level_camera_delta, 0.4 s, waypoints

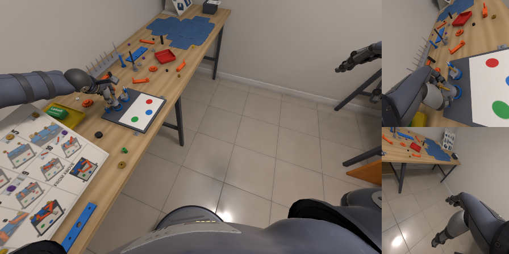R 429 266 320, 0 100 0, -14 0 99, 96, tips 15 -12 123, 21 106 124, 4 106 125, -13 107 122, -28 104 102. L -360 520 503, 0 100 0, 15 0 -99, 18, tips 15 -23 124, 15 -68 125, 7 -45 63, -11 -43 56, -22 -42 51. Base. Camera 1395, 0 83 56, 100 0 0

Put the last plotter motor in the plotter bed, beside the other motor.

R500499499t500500500 L500508503500500500486t501485497i502514496m500500500r500500500l501500500 B500500500
